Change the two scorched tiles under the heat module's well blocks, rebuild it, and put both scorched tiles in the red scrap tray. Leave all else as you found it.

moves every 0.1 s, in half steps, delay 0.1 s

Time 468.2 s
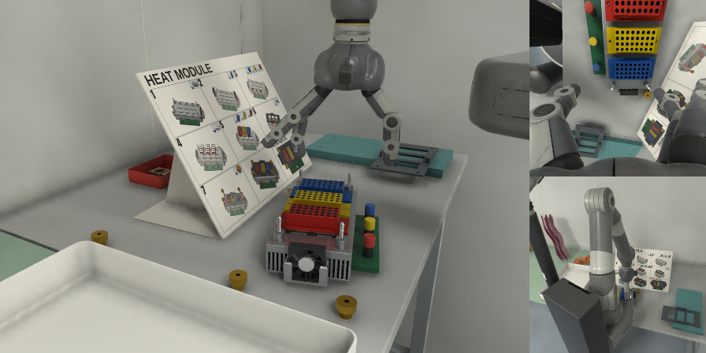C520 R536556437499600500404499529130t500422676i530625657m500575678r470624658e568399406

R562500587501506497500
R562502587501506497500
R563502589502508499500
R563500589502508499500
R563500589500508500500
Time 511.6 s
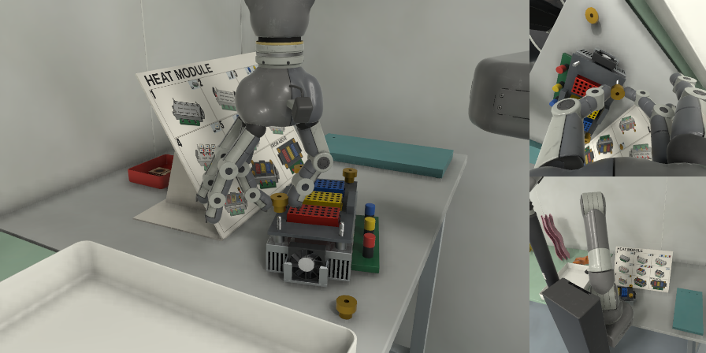C520 R504560393501600500402501480019t500477676i530594676m500519678r470602674e554406397

hold
hold
hold
hold
R500508500
R502518499
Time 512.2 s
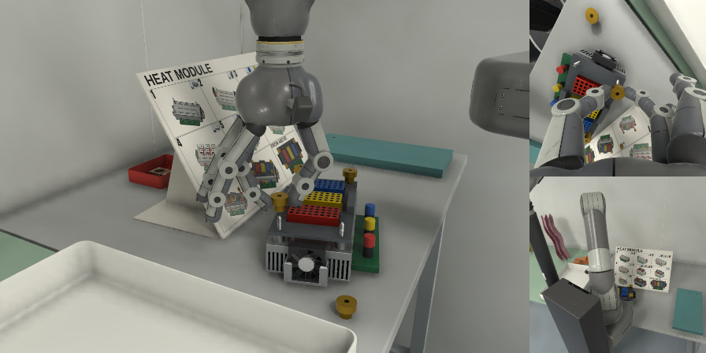C520 R504560393500600500402500480019t500477676i530594676m500519678r470602674e553406397

R502518499
R500512500
R500506500
hold
hold
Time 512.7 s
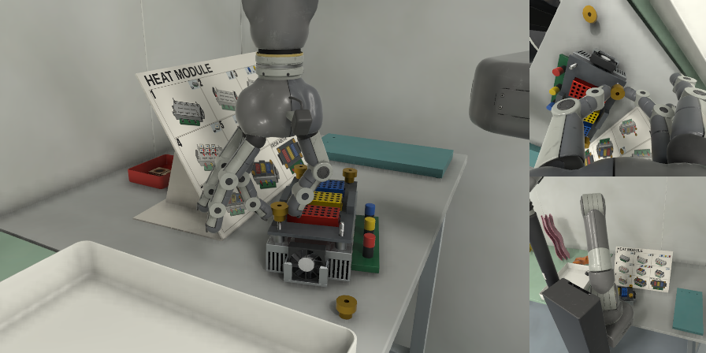C520 R504564392501600500402501480019t500477676i530594676m500519678r470602674e550408396

hold
hold
R500510500
R500518500501506502500
R500514500501538502500
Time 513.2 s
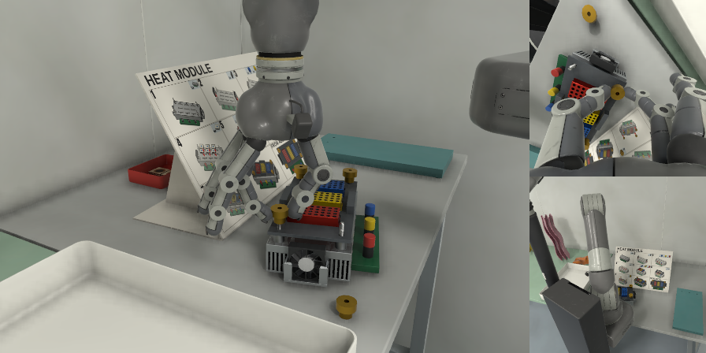C520 R504566393500600500402500482019t500477676i530594676m500519678r470602674e549409396

R502504499500572500500
R500500500498588501500
R499500498500592500500
R499500498500592500500e501502457
R499500498500592500500
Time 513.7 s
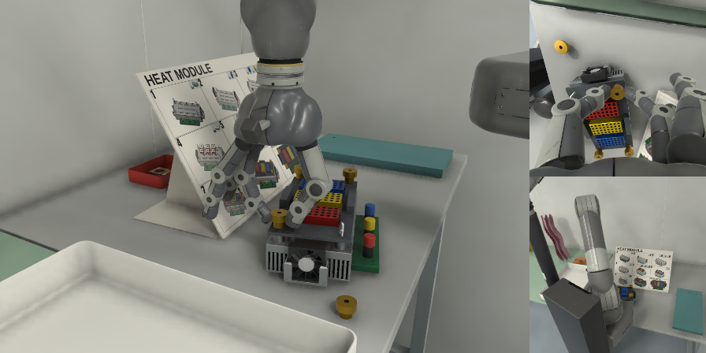C520 R504567393500600500418500558019t500477676i530594676m500519678r470602674e548409388

R499500498500590500500
R499500498500584500500
R498500496500552500500
hold
hold
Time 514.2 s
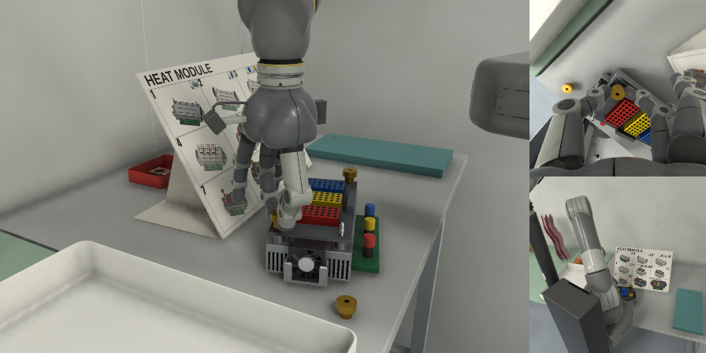C520 R504567393500600500464500593019t500477676i530594676m500519678r470602674e549410381

Rt500508497m500486495
Rt500503499m500495499
Rt500499500m500501500
Rt500498500m500502500
Rt500496500m500503500
R500500500500500500500t500495500m500503500
Rt500494500i500514493m500508499r500511493
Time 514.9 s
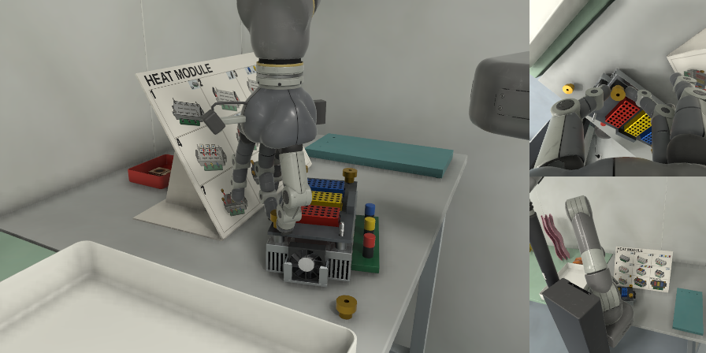C520 R504567392500600500464500593025t500475676i530594676m500523679r470602674e549410381

Rt500495500i500520489m500506499r500517489
Ri500522487r500517488
Ri500516489m500501500r500511491
Ri500511491r500508493
Ri500507494r500506495
